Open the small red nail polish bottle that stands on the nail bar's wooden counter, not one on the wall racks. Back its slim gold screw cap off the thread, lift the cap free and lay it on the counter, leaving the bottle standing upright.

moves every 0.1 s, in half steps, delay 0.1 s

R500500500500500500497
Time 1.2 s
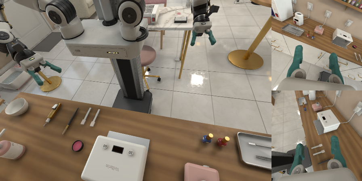C552 R406580336569558458461482410072e344518424 L565590376492541409400498508072e537504392

R514502496493494505500 L503506487
R538506493482484511492 L509516465500502500493
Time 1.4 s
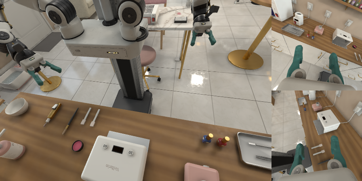C552 R406581336569558458461482410072e344518424 L565590376492541409400498508072e537504392

R566512486474478514500 L517530441498504499500
R588520482471476517494 L525544423497504500496
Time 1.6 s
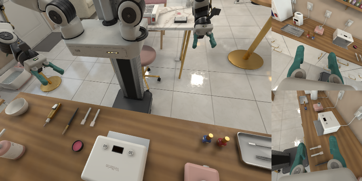C552 R413582334570558458470471409064e344518418 L567593370490541409400498510065e539506389

R598524479471476517500 L528554413497504500500
R599528481471476517495 L527560412498504499496
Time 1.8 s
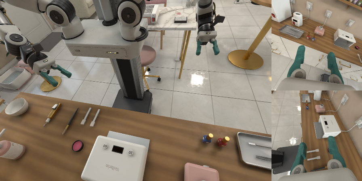C552 R423584332570559459480460410058e345517408 L570599362489540409401498512061e542511386

R598532482480480523500 L524562415498506499500
R595538485494484532495 L522562418498504499496
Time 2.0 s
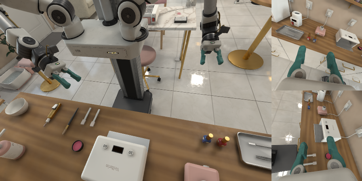C552 R431587331569559459488454412053e346517403 L571604355487539409401498513057e543513384

R594542484505490537500 L523564419498504499500
R593544485512492537495 L523568422498504499496
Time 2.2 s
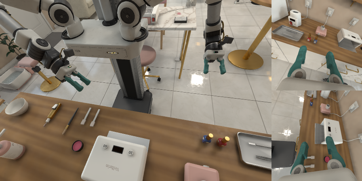C552 R443593328562569463500453412048e364507386 L574612344485538409401498516053e548522379

R590544486515496537500 L519570424497504500500
R584544486516500533500 L517568427497504500500
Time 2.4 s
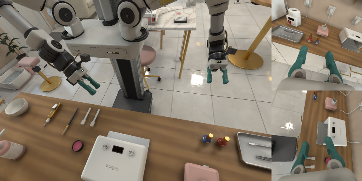C552 R450597327556576468506457410043e373504381 L576617338483538409402498518049e549526377

R580546485516502533494 L512568428497504497500
R578552486516502533500e658514474 L511570430497504497500
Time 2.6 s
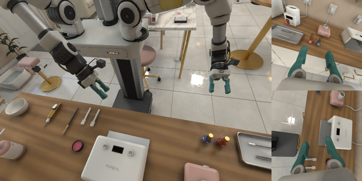C552 R461604325545586474512466407037e399501374 L578626329481536409402499520049e551538373

R576558487518500534497e645536478 L508572427
R570570490519500536500e632556477 L507576429498502499497
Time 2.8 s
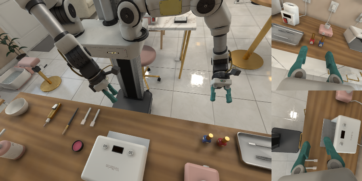C552 R467608324538590479515471405034e406502373 L579632323480535409402499521049e552542372

R558572492518502534500e613568480 L503572433498504499500
R541570496516502536500 L498564442498504499500
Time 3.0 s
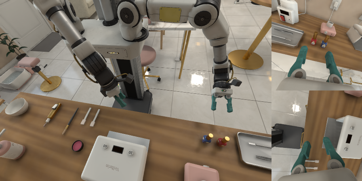C552 R474615323527595486518480404034e419507370 L580640315478535409403499523049e552551370

R523560499518500534500 L496548454
R509548502518500534500 L494536468500500497500
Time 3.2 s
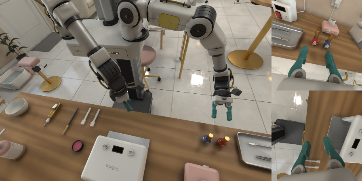C552 R478624322512599494520491402034e432518367 L580647308477534409403499525046e550563367

R499532504514500526500 L495522482498500499500
R497514503507502514500 L495510493
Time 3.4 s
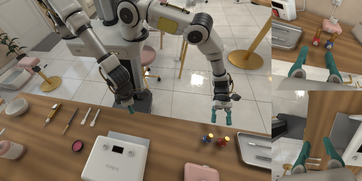C552 R478628322502600500520499402034e436524366 L579650306476534409403500525046e549567367

hold
L499496502
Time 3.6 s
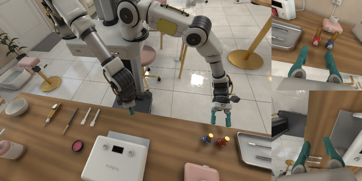C552 R478628322500600500520500402034e437525366 L579651306477534409403500525046e548568367

hold
hold
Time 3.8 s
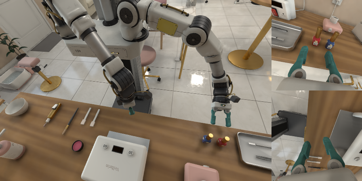C552 R478628322500600500520500402034e437525366 L579651306477534409403500525046e548568367

hold
R499496504 L499496504
L499494504
hold
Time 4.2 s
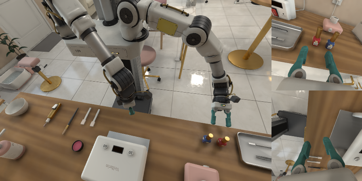C552 R478628322500600500520500402034e437525366 L579650306477534409403500525046e549568367

R497498503
hold
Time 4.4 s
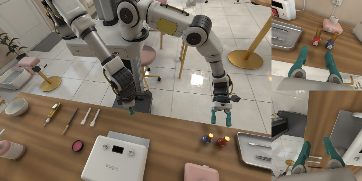C552 R478628322500600500520500402034e437525366 L579650306477534409403500525046e549567367

hold
L495502490
L491506476
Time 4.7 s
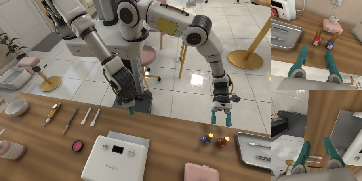C552 R478628322500600500520500402034e437525366 L579650306477534409403500525046e549567367

L488512463
L487514454
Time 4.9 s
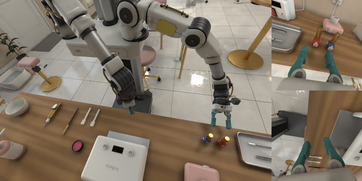C552 R478628322500600500520500402034e437525366 L578651303477534409403500525046e548569366

L487516448501500498500
L487514451
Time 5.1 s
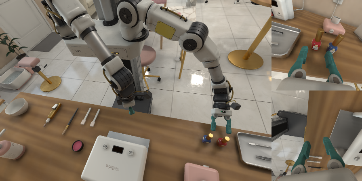C552 R478628322500600500520500402034e437525366 L577654296476534409403500525046e545574363

L489510458
L489506467
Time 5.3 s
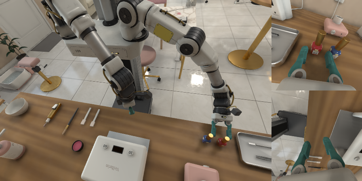C552 R478628322500600500520500402034e437525366 L576655292476535409403500525046e544575363

L491504476
L493500486
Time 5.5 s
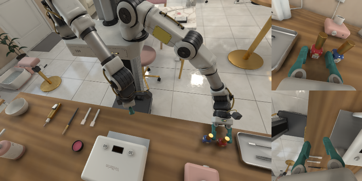C552 R478628322500600500520500402034e437525366 L575656289476535409403500525046e542578362

L497498495
hold
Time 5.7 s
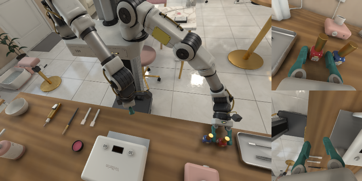C552 R478628322500600500520500402034e437525366 L575656287477535409403500525046e541580361

hold
L497496503
L497496503500500500460
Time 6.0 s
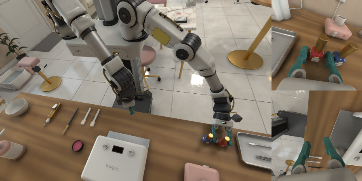C552 R478628322500600500520500402034e437525366 L575656287477535409403500525046e541580361

L497496503500500500460
L497496503500500500460
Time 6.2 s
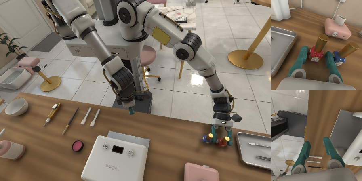C552 R478628322500600500520500402034e437525366 L575656287477535409403500525046e541580361

hold
L499496502
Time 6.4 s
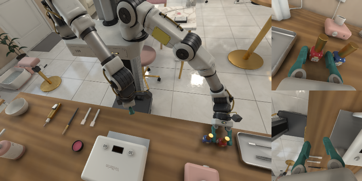C552 R478628322500600500520500402034e437525366 L575656287477535409403500525041e541580361

L499496502498500499468
hold
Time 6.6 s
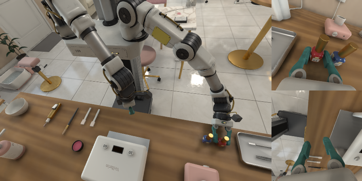C552 R478628322500600500520500402034e437525366 L575656287477535409403500525029e541580361

hold
hold
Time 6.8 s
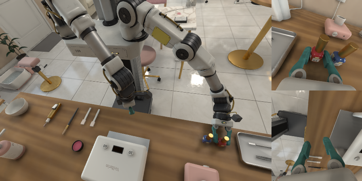C552 R478628322500600500520500402034e437525366 L575656287477534409403500525029e541580361

hold
L501490514500506500500
L505482528500512500500
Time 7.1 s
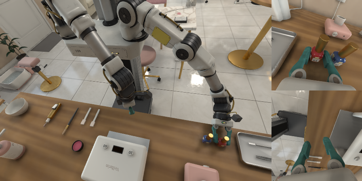C552 R478628322500600500520500402034e437525366 L575656288476535409403500526029e541580362

L503472545500520500500
L494466556500526500500
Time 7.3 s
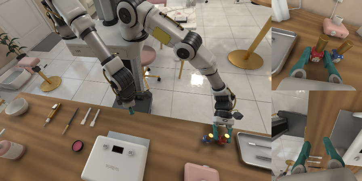C552 R478628322500600500520500402034e437525366 L576654292471535411405501532029e542578363

L466462560499532502500e522454506
L437464559499538502500
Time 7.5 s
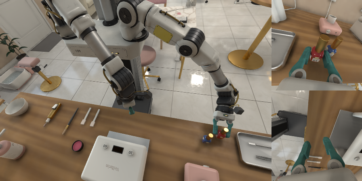C552 R478628322500600500520500402034e437525366 L575651296464535413408501538029e543576363

L412470548500540503500
L400480538502542501500
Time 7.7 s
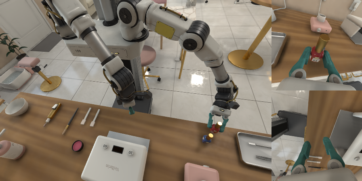C552 R478628322500600500520500402034e437525366 L566647303451534420415500552029e546567361

L394488527500542500500
L395492522499542502500
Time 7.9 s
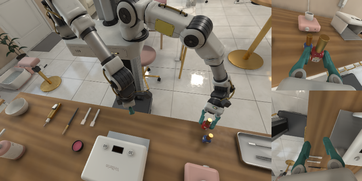C552 R478628322500600500520500402034e437525366 L556646305441535428423500563029e544563358

L395494520499542502500
L393496518500542500500e480486469
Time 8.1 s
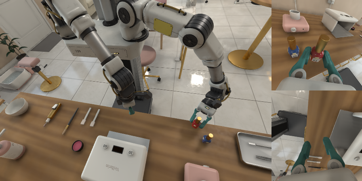C552 R478628322500600500520500402034e437525366 L548646307433534434430500571029e543561356

L395498517500542500500e474488466
L393498518502542501500e468488464
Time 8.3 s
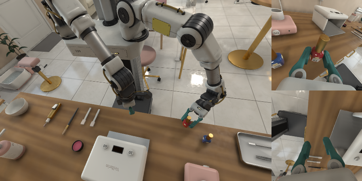C552 R478628322500600500520500402034e437525366 L535646308423535447443501582029e540559351

L396498518502540501500
L396500518500540500500
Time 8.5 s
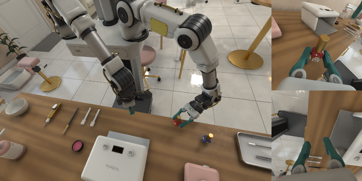C552 R478628322500600500520500402034e437525366 L525646310416535458455500589029e536557347

L396502521500540500500
L397500524500542500500
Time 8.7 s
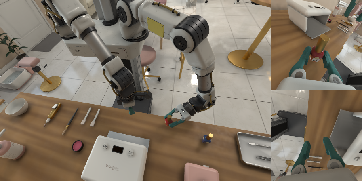C552 R478628322500600500520500402034e437525366 L517647311412535466464500593029e534557345

L398500525500540500500
L400500526500540500500
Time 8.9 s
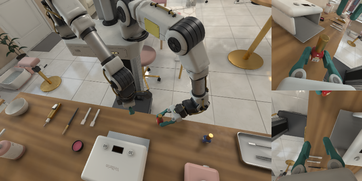C552 R478628322500600500520500402034e437525366 L505647314408535482481500598029e527555340

L398500528500540500500
L401500530500540500500e457494476
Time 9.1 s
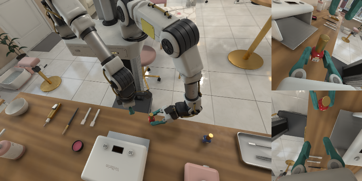C552 R478628322500600500520500402034e437525366 L497647316407535491491500600029e525555338

L413498530502536501500e468500482
L428498527500530503500e474500488
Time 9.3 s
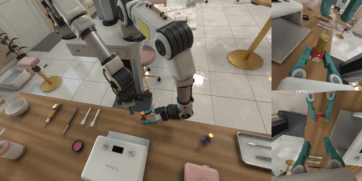C552 R478628322500600500520500402034e437525366 L487647319406535504504500600029e520554335

L443498522500524500500e474500488
L460498518498518499500e481498491
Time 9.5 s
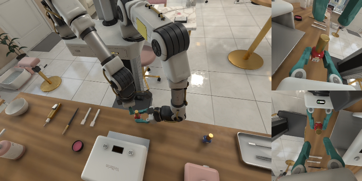C552 R478628322500600500520500402034e437525366 L481647321407534513514500599029e517554334

L478496510
hold
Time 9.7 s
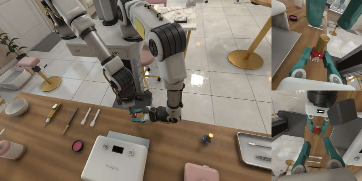C552 R478628322500600500520500402034e437525366 L477647323408535518520500598029e515553333

hold
hold
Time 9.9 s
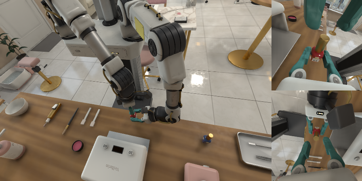C552 R478628322500600500520500402034e437525366 L477647323408535519520500598029e515553333

R500518503500498500500
R503540503
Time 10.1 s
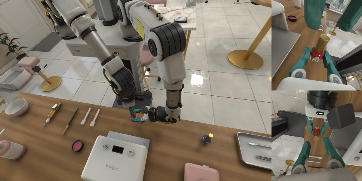C552 R478628322500600500520500402034e437525366 L477647323408535519520500598029e515553333

R503552503
R502550501
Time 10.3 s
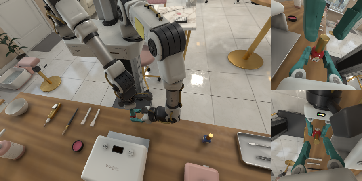C552 R479633322500600501520501402034e438528365 L477647323408535518520500598029e515553333

R500538503
R499522504
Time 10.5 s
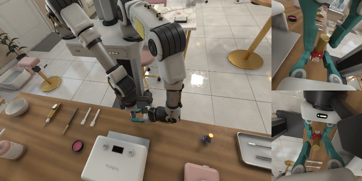C552 R479639322500600501520501402034e439533364 L477647323408535518520500598029e515553333

R497508503
R499502502
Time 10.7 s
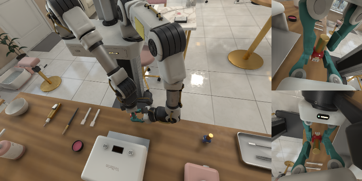C552 R479641322500600500520500402034e440534364 L477647323408535518520500598029e515553333

R499500502
hold
